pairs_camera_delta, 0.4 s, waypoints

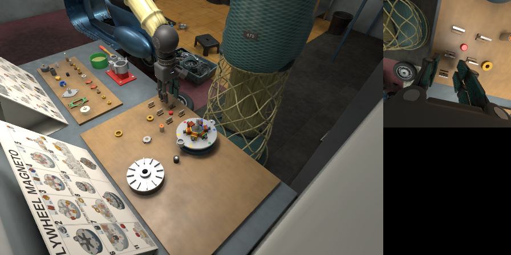R -93 -134 913, -3 67 74, -74 48 -47, 40. Base. Camera 655, 3 -67 -74

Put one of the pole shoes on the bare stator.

position x=-2 y=+19 z=+19 rotation rx=+0.0 ry=+0.3 rz=+0.4 | base forward=+0 left=+0 turn_left=+0.0
